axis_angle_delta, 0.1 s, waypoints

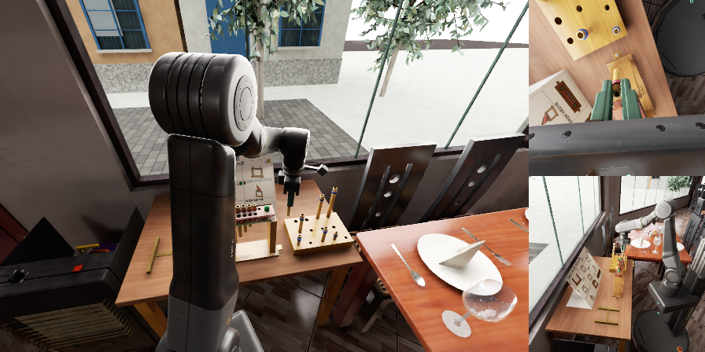R 320 -395 274, 0 0 -100, -76 65 0, 10. Base. Camera -94 -46 766, 70 -41 -59, -51 -86 0

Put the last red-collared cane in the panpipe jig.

position: 1.9 2.9 3.7; rotation: 0.16 -0.43 0.89 0.4; gripper: 0.6
base: 0.0 -0.1 0.0
